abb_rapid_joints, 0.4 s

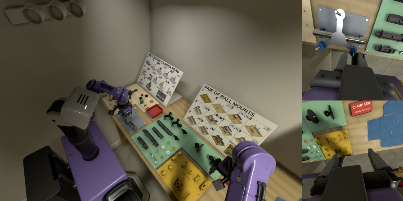R joints 169 68 41 98 56 150 142, 401 -409 228, 0 0 -100, 0 -100 0, 94. L joints 98 59 114 137 -12 -137 134, 306 173 109, 1 0 -100, 0 -100 0, 31. Torso joints 621. Base. Camera 102 -371 811, 42 57 -70, 79 -61 -2
T_ROB_R: MoveAbsJ [169.5,67.7,40.7,97.8,56.0,150.2,141.8], vmax, fine, tool0;
T_ROB_R: g_MoveTo 94.0;
T_ROB_L: MoveAbsJ [97.9,59.4,114.4,137.0,-11.9,-137.2,134.3], vmax, fine, tool0;
T_ROB_L: g_MoveTo 31.4;
Set_torso [621.0];
Set_base [0.0,0.0,0.0];

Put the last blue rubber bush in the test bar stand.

T_ROB_R: MoveAbsJ [169.4,67.7,40.8,97.7,56.1,150.3,141.8], vmax, fine, tool0;
T_ROB_L: MoveAbsJ [102.6,72.6,112.2,131.2,-4.1,-146.7,123.8], vmax, fine, tool0;
